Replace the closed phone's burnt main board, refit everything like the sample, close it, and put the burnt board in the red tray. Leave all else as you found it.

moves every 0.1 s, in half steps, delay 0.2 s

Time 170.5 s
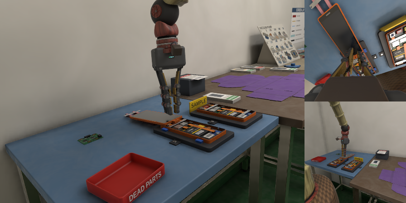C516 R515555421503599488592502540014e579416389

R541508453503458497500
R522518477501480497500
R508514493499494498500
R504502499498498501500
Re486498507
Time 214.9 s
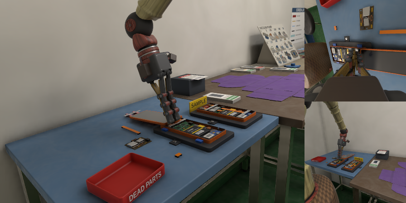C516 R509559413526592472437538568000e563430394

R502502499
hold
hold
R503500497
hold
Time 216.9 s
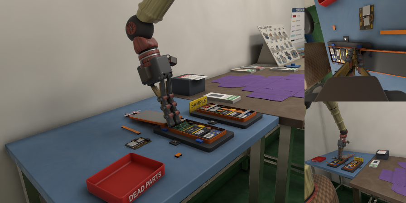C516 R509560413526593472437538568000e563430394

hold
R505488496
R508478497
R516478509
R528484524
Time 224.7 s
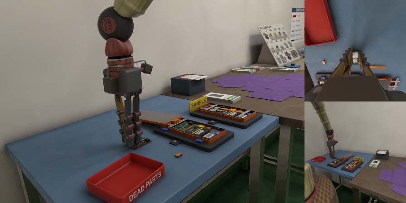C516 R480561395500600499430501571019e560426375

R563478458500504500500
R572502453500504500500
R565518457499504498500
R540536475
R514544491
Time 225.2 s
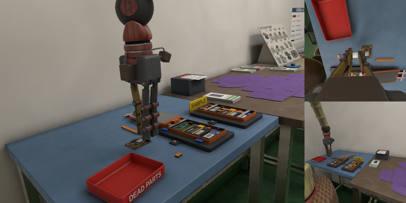C516 R495557386500600500432500574019e570417370

R502534499
R500516500
R504504499
R506504498
hold
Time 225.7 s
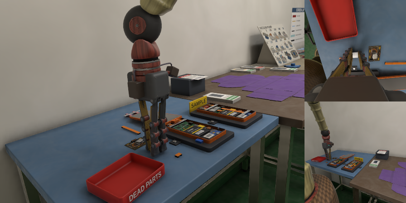C516 R496565385501600499432501574019e566421370

hold
hold
R502496499500500500510
R502496499500500500506e487498500
Re490502502
hold
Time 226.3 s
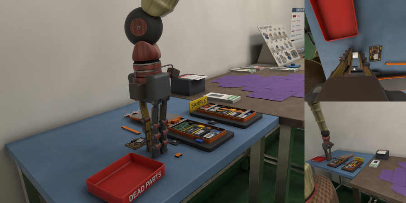C516 R496566385501600499432501574019e566421370

hold
hold
R502488499
R502470499
R504452499501504502500
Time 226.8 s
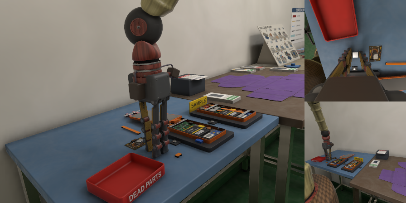C516 R496566385501600499432501574026e566420370

R504442499501512502500
R504452499500530500500
R502474499499552498500
R504494499499566498500
R504498501502570499500
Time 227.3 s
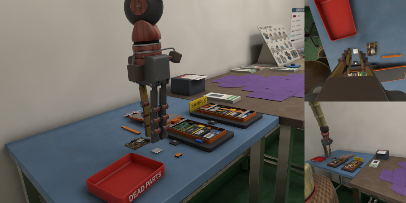C516 R497555384500600499446501584026e572415369

R506496500502570499500
R508494497500570500500
R506496498500570500500
R506498500500568500500
R506498500500568500500
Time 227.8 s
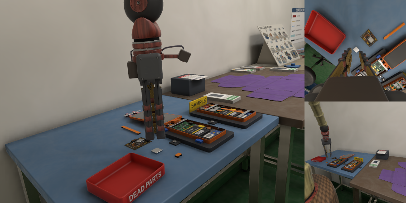C516 R497555384500600499509501600026e573415369

R504496499500570500500
R504502499500564500500
R506514500500554500500
R508524499500536500500
R506532498500516500500
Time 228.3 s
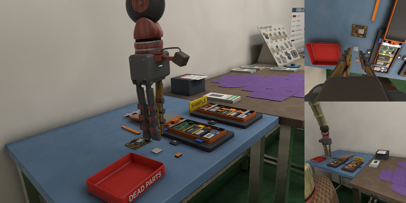C516 R498556385500600499565501576026e572415369

R504526499
R502512499
hold
hold
hold
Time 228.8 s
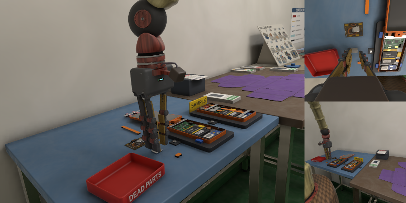C516 R499562385500600499574500568026e569418370

hold
R501506497
R501514497
R501512497
R501506497
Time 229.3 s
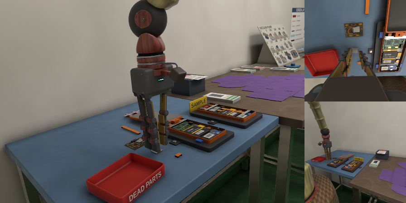C516 R499563384500600499574500568026e568419370

R502504499
R502504499
hold
hold
R502498499500500500490
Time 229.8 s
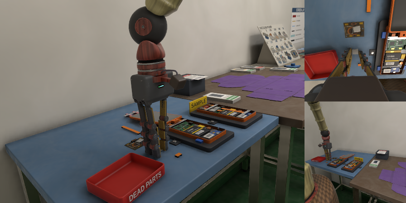C516 R498566384500600499574500568026e567420370

R502498499500500500490
R502500499500500500490
hold
R504498499
R504498499500500500496
hold
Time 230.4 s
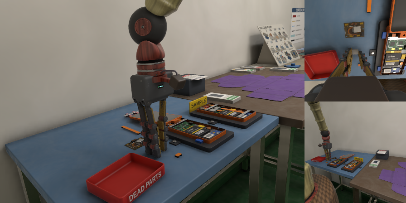C516 R498566384500600499574500568021e567420370

hold
hold
hold
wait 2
R504484499
R504470501
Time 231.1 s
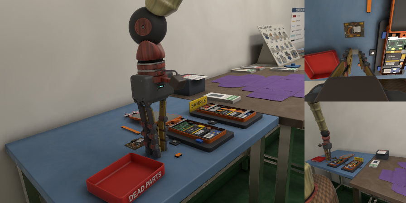C516 R498566384500600499574500568021e567420370

R509452512
R518446527
R537464555497500503500
R551488577495500504500
R556502584497502503500
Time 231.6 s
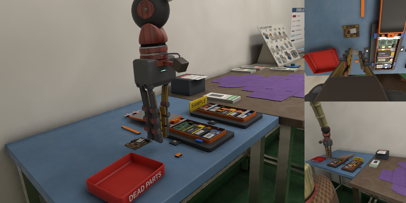C516 R502556391499600498573502568021e575414372

R551502577499502503500
R543500559499500503500
R529498539
R515498518
R506498504
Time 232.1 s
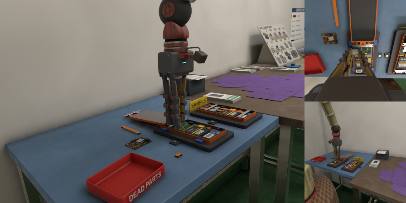C516 R514557409496600495574507567021e582413381

hold
hold
R504504499501500502500
R504512499
R504512499
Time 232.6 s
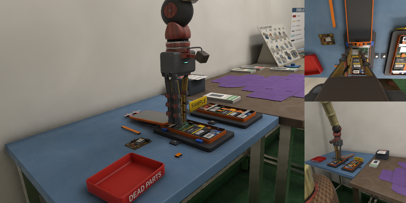C516 R515558410496600495574506567021e582413382

R502504499
hold
hold
hold
R501498497500500500510
R501498497500500500505
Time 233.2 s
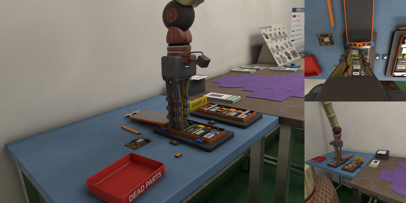C516 R515560410496600496574506567021e581414382

R502496499
hold
R502494499
R499482498
R499470498498496501473
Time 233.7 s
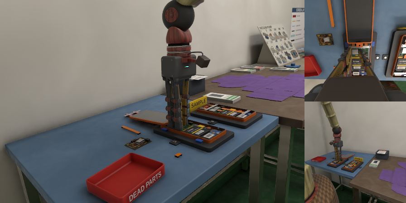C516 R515560410496600495574506567026e581414382

R499474496494476502500
R499488496490454502500
R499498496485440501500
R497500497483434500500
R497498497484432502500
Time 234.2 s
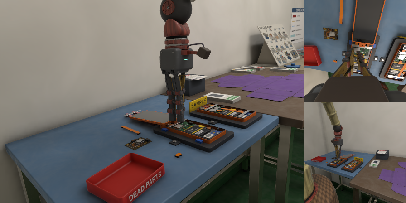C516 R514556409498599487550512586000e581414384

R498498494485432501500
R498500494485434501500
R496500495484434502500
R496500495484432502500
R498500494484434502500
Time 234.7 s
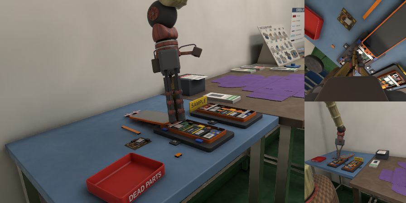C516 R512557408510596475490526596000e574420389

R498500494485438501500
R499500496488442502500
R499498496490456502500
R501498497494472500500
R502498499496486501500
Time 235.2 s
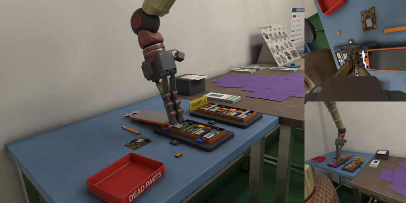C516 R511557407524593471442537573000e566426391

hold
hold
hold
R511502507502500499500
R520508514
